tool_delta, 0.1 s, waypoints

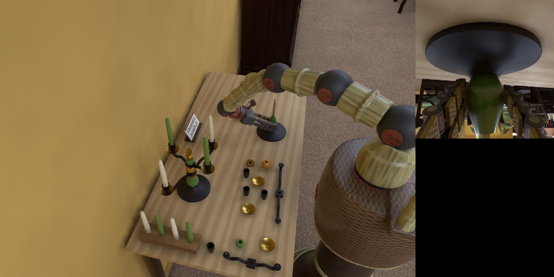R 270 1116 1236, 85 51 12, -15 2 99, 49. Base. Camera 1177, -4 70 71, 100 5 0

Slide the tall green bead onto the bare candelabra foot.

R502500501500500500517
